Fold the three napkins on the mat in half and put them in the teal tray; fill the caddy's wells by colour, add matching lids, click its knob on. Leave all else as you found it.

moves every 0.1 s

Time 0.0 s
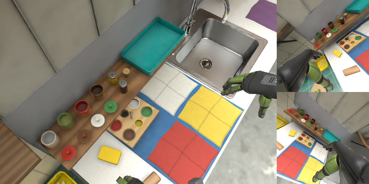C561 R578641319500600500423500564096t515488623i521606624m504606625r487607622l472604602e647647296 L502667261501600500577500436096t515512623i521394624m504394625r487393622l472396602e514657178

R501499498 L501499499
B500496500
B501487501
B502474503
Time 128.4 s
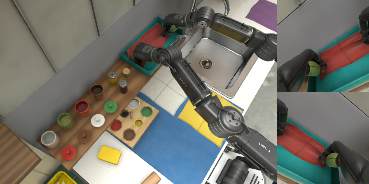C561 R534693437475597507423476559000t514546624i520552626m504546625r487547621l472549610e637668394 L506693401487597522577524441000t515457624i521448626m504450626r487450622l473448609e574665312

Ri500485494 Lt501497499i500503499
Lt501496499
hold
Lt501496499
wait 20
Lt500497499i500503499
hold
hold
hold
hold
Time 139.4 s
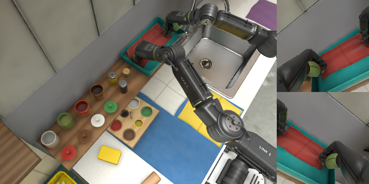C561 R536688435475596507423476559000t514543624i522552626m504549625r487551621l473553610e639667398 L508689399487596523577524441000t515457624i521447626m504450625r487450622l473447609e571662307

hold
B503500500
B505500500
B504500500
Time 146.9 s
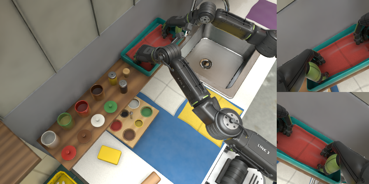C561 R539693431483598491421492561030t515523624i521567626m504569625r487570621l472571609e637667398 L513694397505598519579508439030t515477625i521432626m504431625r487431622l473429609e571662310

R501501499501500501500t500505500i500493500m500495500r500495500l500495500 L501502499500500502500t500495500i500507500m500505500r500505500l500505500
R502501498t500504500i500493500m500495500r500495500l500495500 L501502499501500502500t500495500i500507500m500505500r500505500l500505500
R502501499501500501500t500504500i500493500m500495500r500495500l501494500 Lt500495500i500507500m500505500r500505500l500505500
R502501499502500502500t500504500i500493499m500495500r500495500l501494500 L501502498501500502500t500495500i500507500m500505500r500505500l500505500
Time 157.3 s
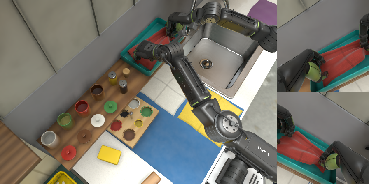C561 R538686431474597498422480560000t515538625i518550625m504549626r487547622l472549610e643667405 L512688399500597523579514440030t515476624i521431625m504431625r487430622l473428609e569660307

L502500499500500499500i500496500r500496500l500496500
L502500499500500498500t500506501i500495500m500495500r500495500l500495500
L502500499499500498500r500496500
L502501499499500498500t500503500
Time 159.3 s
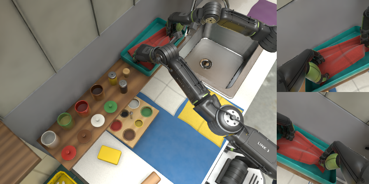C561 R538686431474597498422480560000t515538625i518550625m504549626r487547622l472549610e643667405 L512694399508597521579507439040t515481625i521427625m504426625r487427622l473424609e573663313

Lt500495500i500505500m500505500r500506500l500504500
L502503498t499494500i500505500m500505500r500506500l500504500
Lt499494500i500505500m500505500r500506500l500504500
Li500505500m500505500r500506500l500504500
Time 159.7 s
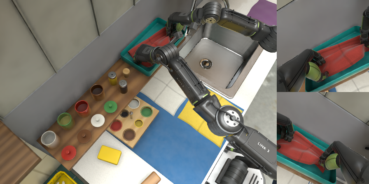C561 R538686431474597498422480560000t515538625i518550625m504549626r487547622l472549610e643667404 L512694399508597521579507439027t516475625i521433625m504433625r487434622l473429609e572663313

Lt499495500i500505500m500505500r500506500l500505500
Lt499494500i500505500m500505500r500506500l500505500
Lt499494500i500506500m500505500r500506500l500505500
Lt499494500i500506500m500505500r500506500l500506500
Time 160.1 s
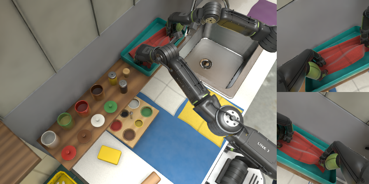C561 R538686431474597498422480560000t515538625i518550625m504549626r487547622l472549610e643667404 L512694399508597521579507439014t515469625i521440626m504439625r487442622l473435609e572663313

Lt500494500i500506500m500505500r500506500l500505500
R502499499 Lt500494500i500506500m500505500r500506500l500506500
Lt500494500i500506500m500505500r500505500l500506500
Lt500494499i500506499m500505500r500505500l500506500
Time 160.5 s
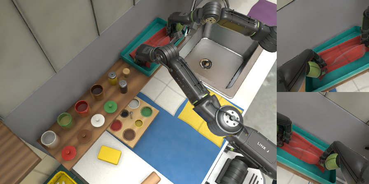C561 R538686431474597498422480560000t515538625i518550625m504549626r487547622l472549610e643667405 L512694399507597521579507439004t515464625i522446626m504445625r487448622l473442610e572663313

Lt500492499i500507498m500505500r500505500l500506500
Li499507498m500505500l500506500
Lt500491498i499504499m500502499l500506500
Lt500482494i498509497m500504498
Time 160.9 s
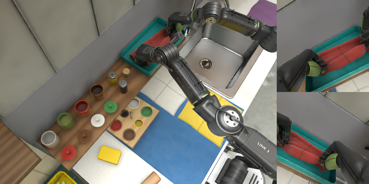C561 R539686431474597498422480560000t515538625i518550625m504549626r487547622l472549610e643667405 L512694399507597521579507439000t516462626i521448626m504448625r487453621l473449610e572663313

Lt501475490i498513495m500505497
Lt502473488i499515493m501506497
Li499515494
hold
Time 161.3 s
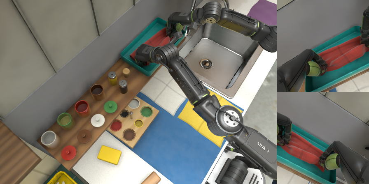C561 R538686431474597498422480560000t515538625i518550625m504549626r487547622l472549610e643667405 L512694399507597521579507439000t516459625i523448626m504449625r488454621l473451610e572663313

L503502497501500500500
hold
L502503497
L502503497501500501500
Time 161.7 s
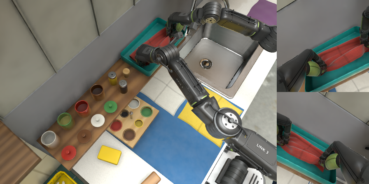C561 R538686431474597498422480560000t515538625i518550625m504549626r487547622l472549610e643667405 L512694399507597522579508439000t515459625i520447626m505449624r488454621l473451610e571663311

hold
L502503497501500501500
L502503498501500502500
L502503498501500502500
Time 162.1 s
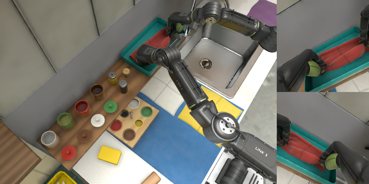C561 R539686431474597498422480560000t515538625i518550625m504549626r487547622l472549610e643667405 L513694399504597524579512439000t515459625i520447626m505449624r488454621l473451610e568663307

L501503497502499502500e496499492
L501503498502499503500e496500492
L502503498502500503500
L502503498503500503500
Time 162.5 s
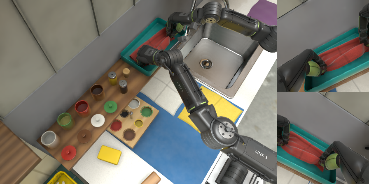C561 R539686431474596498422480560000t515538625i518550625m504549626r487547622l472549610e643667405 L513694399499596528578518440000t515459625i520447626m505449624r488454621l473451610e566663302

L501503498502500502500
L501503498501500501500
hold
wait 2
L501501499
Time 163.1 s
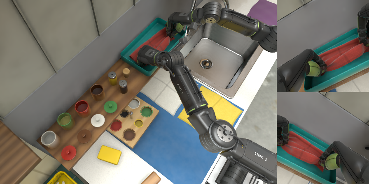C561 R539686431474597498422480560000t515538625i518550625m504549626r487547622l472549610e643667405 L513694399498596529578520440000t515459625i520447626m505449624r488454621l473451610e564663300

L501499499499500500500
L501496498
L502494498499500501500
L503491498
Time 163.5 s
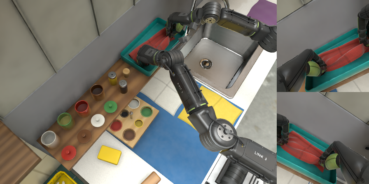C561 R538686431474597498422480560000t515538625i518550625m504549626r487547622l472549610e643667405 L512693399498596528578519440000t515458625i520447626m505449625r487454621l473451610e565662300

L503490498499500501500
L503490498499499501500
L503490499
L502491499499500501500
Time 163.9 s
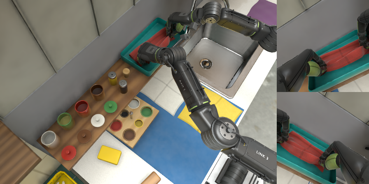C561 R538686431474597498422480560000t515538625i518550625m504549626r487547622l472549610e643667405 L513689398496596527578520441000t515458625i520447626m505449625r487454621l473451610e566660301

L502492499
L503493499
L502495498500500501500
L502497498
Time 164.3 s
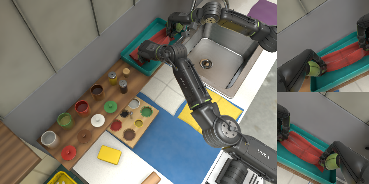C561 R538686431474597498422480560000t515538625i518550625m504549626r487547622l472549610e643667405 L513686398495596526578520440000t515458625i520447626m505449624r487454621l473451610e567659302

hold
hold
R502497499 L501497498
R502495499501500501500 L501494498500500501500
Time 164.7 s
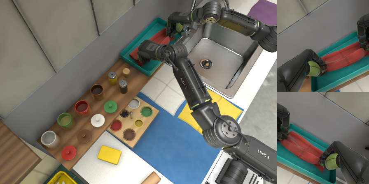C561 R538686431474597498422480560000t515538625i518550625m504549626r487547622l472549610e643667405 L513686398495596526578520440000t515458625i519447626m505449624r487454621l473451610e567659302

R501491500502500502500 L501491499501500502500
R501488501502500502500 L501488499502500502500
R501485500502500503500 L501486499502500503500
R501484500502500503500 L500484499503500504500
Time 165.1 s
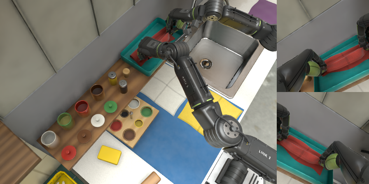C561 R538681432471596501423476559000t515538625i518550625m504549626r487547622l472549610e643665405 L512681399492596528577524441000t515458625i519447626m505449624r487454621l473451610e567657302

R502482502503500504500 L500482499503500504500
R501481501503500504500 L500481499503500503500
R501480501503500504500 L501481499503500503500
R502481500503500504500 L501481499503500504500e504492502
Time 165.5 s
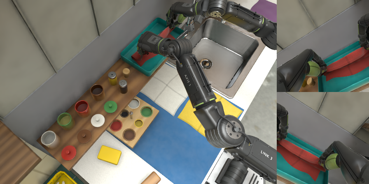C561 R537672433465593506425468558000t515538625i518550625m504549626r487547622l472549610e644663404 L511673399486594533575531442000t515458625i519447626m505449624r487454621l473451610e567655301

R502482500502500503500 L501481498502500504500
R502482500502500503500 L502482498502500503500
R503482499502500503500 L502483498502499502500
R504484499502500502500 L502483497502499503500
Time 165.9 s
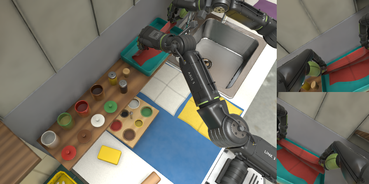C561 R537665433461592508426463557000t515538625i518550625m504549626r487547622l472549610e644660404 L511665399482592535574536444000t515459625i519447626m505449624r487454621l473451610e569651300

R505483498502500502500 L504483497502500503500
R506482497502500503500 L505482495502500502500
R507481496502500503500e505491502 L506481494502500502500
R508480496502500503500 L506480494502500503500
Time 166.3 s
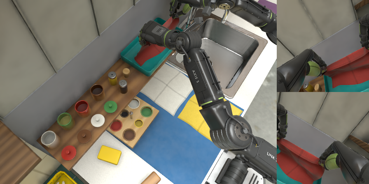C561 R539657432457590511428459556000t515538625i518550625m504549626r487547622l472549610e646657405 L512657398478590538573541445000t515458625i519447626m505449624r487454621l473451610e569648298

R508480496502500503500 L507481495502500503500
R508481496502500502500 L507481494502500502500
R508481496502500502500 L507481494502500502500
R508481495502500502500 L507481493502500502500
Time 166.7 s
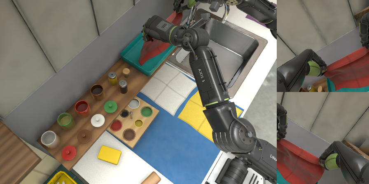C561 R541649431454588514429455554000t515538625i518550625m504549626r487547622l472549610e649654406 L515649396475588540571545446000t515458625i519447626m505449624r487454621l473451610e569644295

R509482496501500502500 L507482493502500502500
R509483495501500502500 L506483494501500502500
R508485496502500502500 L506485494501500502500
R507487497 L506486494501500502500
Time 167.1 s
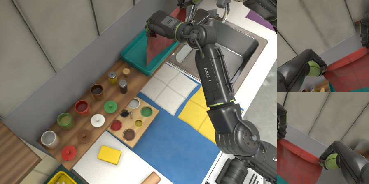C561 R544643429452586515430452553000t515538625i518550625m504549626r487547622l472549610e651651407 L517643394473587542570548447000t515458625i519447626m505449624r487454621l473451610e569642292

R506489497501500501500 L504489495501500502500
R505491497 L503491496e504495499
R504493499 L503493496e503496500
R504495499 L503495497
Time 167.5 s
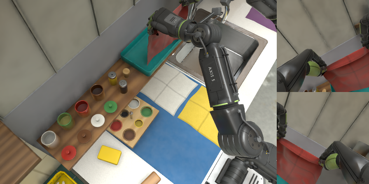C561 R545639428451586516431451553000t515538625i518550625m504549626r487547622l472549610e652650406 L518638393472586543569549447000t516458625i520447626m505449624r487454621l473451610e570639291

hold
hold
hold
hold
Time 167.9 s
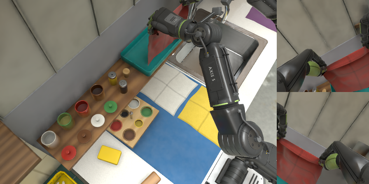C561 R545638428451586516431451553000t515538625i518550625m504549626r487547622l472549610e652649406 L518638393472586543569549447000t516458625i520447626m505449624r487454621l473451610e570639291

hold
hold
hold
hold
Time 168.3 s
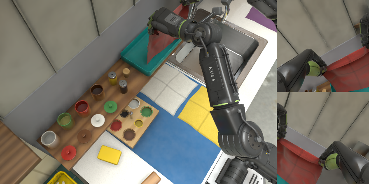C561 R545638428451586516431451553000t515538625i518550625m504549626r487547622l472549610e652649406 L519638393472586543569549447000t515458625i520447626m505449624r487454621l473451610e570639291

hold
hold
R502501501501500501500 L500501498
R501502501 L500502498501500501500
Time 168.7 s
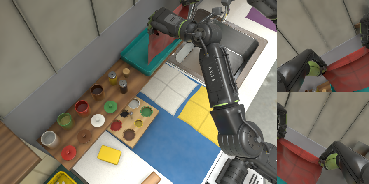C561 R545639428450585517431450552000t515538625i518550625m504549626r487547622l472549610e652650407 L518639393472586543569550447000t516458625i520447626m505449624r487454621l473451610e570639291

R501504501 L500504499
R501506501 L499506499
R500507501 L498508499
R500508501 L498508500
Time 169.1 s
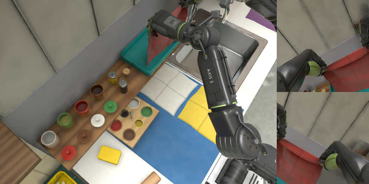C561 R545641428450585517431450552000t515538625i518550625m504549626r487547622l472549610e652651408 L518641394471585544569550447000t516458625i519447626m505449624r487454621l473451610e569640290

R500508502500500501500 L498507500500500501500
R499507503 L498507500
R498507503501500501500 L497507501
R498507503 L496508501501500501500
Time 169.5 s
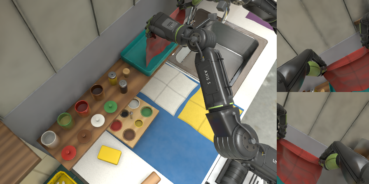C561 R543644430449584517432448552000t515538625i518550625m504549626r487547622l472549610e652654409 L517644395470585544568551448000t516458625i519447626m505449624r487454621l473451610e568642290

R497508504 L496508502
R497508504501501500500 L495508502
R497509504501501501500 L495508503500499501500
R496509504501500501500 L495509503501499502500
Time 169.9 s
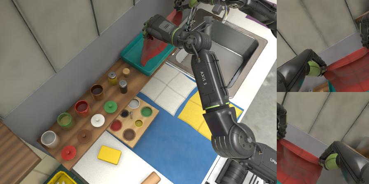C561 R541648431448584518433447552000t515538625i518550625m504549626r487547622l472549610e651656409 L514648396469584545567553448000t516458625i519447626m505449624r487454621l473451610e567644291

R496509505501500501500 L495509503
R496508505501500502500 L494509502501500501500
R495509505501500502500 L494509503501500502500
R495509505502500502500 L494509503501500502500
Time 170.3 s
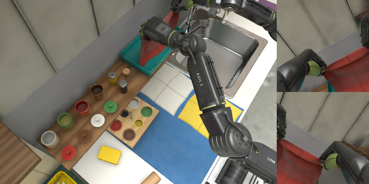C561 R539651433447582519434445551000t515538625i518550625m504549626r487547622l472549610e650658409 L512651398467582546566555449000t516459625i519447626m505449624r487454621l473451610e567647292

R495510505 L493509503501500502500
R495509505501500502500e496504498 L493509503502500502500
R495509505502500502500 L493510503502500502500
R496509505502500502500 L494510504501500502500
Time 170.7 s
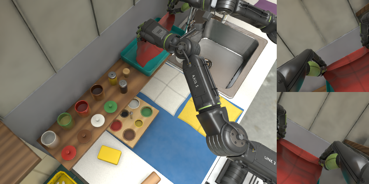C561 R536655436444580521435442550000t515538625i518550625m504549626r487547622l472549610e650660409 L509656401466580548565558450000t516459625i519447626m505449624r487454621l473451610e566650294

R495509505 L494509504501499502500e502505509
R495509505501500502500 L494509503501499502500
R495510505502500502500 L494509503501500502500
R495510505502500502500 L493510503501500501500
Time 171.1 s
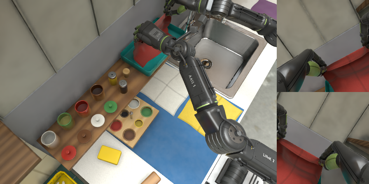C561 R532660438442578523437439548000t515538625i518550625m504549626r487547622l472549610e648663409 L505660403463579549563560451000t516459625i519447626m505449624r487454621l473451610e566652296

R494511506 L493510504502500502500
R494511506501500502500 L493511504502500502500
R494511506502500502500 L492512504501500502500
R495512506502500502500 L493511505501500502500
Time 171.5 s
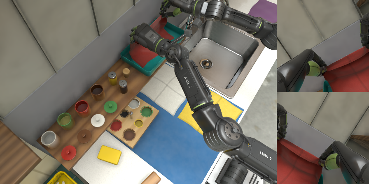C561 R529664441440577524438437547000t515538625i518550625m504549626r487547622l472549610e646666407 L502664406461577551562563452000t516459625i519447626m505449624r487454621l473451610e566656299

R495511506 L494511504502500502500
R496510505501501502500 L494510503
R496508504 L494508502501499502500
R497508504501500501500 L496507501
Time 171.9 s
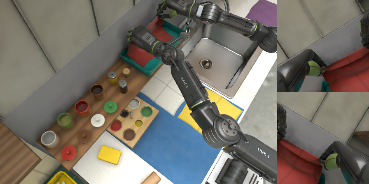C561 R525669443439575526440435546000t515538625i518550625m504549626r487547622l472549610e643668405 L499669408459575553560565454000t516459625i519447626m505449624r487454621l473451610e567659302

R499505502501500501500 L498505500
R501503501 L499503499501500501500
L500502499
L501501498
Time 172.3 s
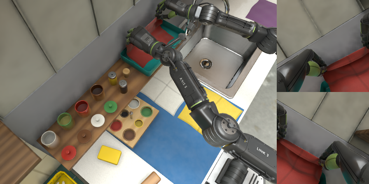C561 R525670444438574526440434546000t515538625i518550625m504549626r487547622l472549610e642669404 L498670409459574553559566454000t516459625i519447626m505449624r487454621l473451610e567661304

hold
hold
R503501499 L502501496499500499500
R504502497499500498500 L503502495498499499500
R506504496499500497500 L504503494497499498500
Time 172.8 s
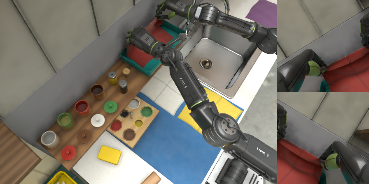C561 R525671444439575526440435546000t515538625i518550625m504549626r487547622l472549610e642669404 L498671409459575552560565454000t516459625i519447626m505449624r487454621l473451610e567661304

R508504495498501496500 L506505494497499497500
R509506495497501495500 L507506494496499496500
R509506494497501495500 L506507493495499496500
R509507494498501495500 L506508493495500496500
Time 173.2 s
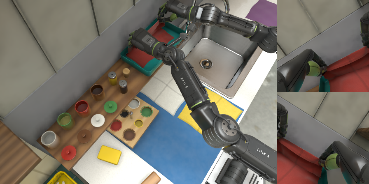C561 R527673442443579524437440549000t515538625i518550625m504549626r487547622l472549610e644669406 L500673407462579548564560451000t516458625i519447626m505449624r487454621l473451610e567660303

R508507494498501495500 L506508493496500496500
R507507495497500495500 L505508493496499496500
R507507495497500495500 L505508493496499497500
R508508495498501495500 L506509494496499497500
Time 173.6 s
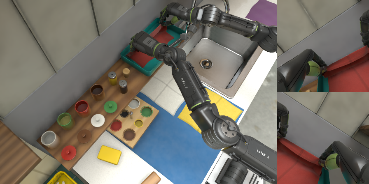C561 R530676439450584521433447552000t515538625i518550625m504549626r487547622l472549610e644669407 L502677405467584543567553448000t516458625i519447626m505449624r487454621l473451610e566660301

R508509495498501495500 L505509493496499496500
R508510495497500495500 L505510493496500496500
R508510494497500495500 L505511494496500496500e502500501
R508510495498500495500 L505510494496499497500e502499503
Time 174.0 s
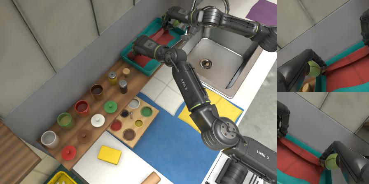C561 R532681437456588518430454554000t515538625i518550625m504549626r487547622l472549610e645670408 L504682403472588538571546446000t516458625i520447626m505449625r487454621l473451610e566659301

R508510496498500496500 L505508494496499497500
R507509497498501496500e500499499 L505508495497500497500
R506507498498501497500 L504507495497500498500
R504504498499500498500 L502505495
